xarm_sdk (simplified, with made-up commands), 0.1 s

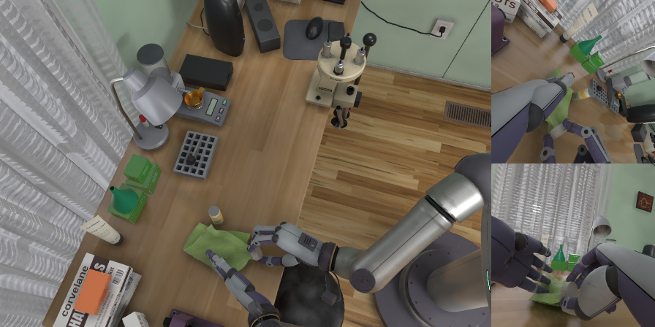R 706 128 65, 73 17 -67, 64 -51 57, 24, tips 18 31 137, 24 72 137, 5 71 138, -11 28 71. L 719 125 98, -10 -98 -19, -87 -1 50, 34, tips 61 -114 82, 33 -159 105, 6 -170 111, -22 -157 110. Camera 632 315 1025, 14 -39 -91, -98 -18 -7
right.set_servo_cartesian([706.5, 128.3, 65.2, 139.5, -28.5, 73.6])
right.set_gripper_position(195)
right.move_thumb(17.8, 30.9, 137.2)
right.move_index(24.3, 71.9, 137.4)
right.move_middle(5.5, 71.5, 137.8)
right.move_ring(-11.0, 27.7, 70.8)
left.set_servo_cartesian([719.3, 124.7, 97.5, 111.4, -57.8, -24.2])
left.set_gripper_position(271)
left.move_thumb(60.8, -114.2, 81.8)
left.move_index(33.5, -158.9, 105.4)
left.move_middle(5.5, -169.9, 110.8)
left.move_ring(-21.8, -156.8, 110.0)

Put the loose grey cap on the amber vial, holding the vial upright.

right.set_servo_cartesian([702.3, 126.9, 67.2, 139.5, -28.4, 73.6])
right.set_gripper_position(77)
right.move_thumb(18.8, 52.0, 130.2)
right.move_index(23.3, 60.8, 134.2)
right.move_middle(5.5, 61.1, 133.6)
right.move_ring(-11.0, 27.7, 70.6)
left.set_servo_cartesian([719.7, 125.1, 96.0, 110.8, -57.5, -23.7])
left.move_thumb(60.9, -114.1, 81.8)
left.move_index(33.8, -158.4, 105.9)
left.move_middle(5.5, -169.4, 111.3)
left.move_ring(-22.5, -161.2, 104.9)
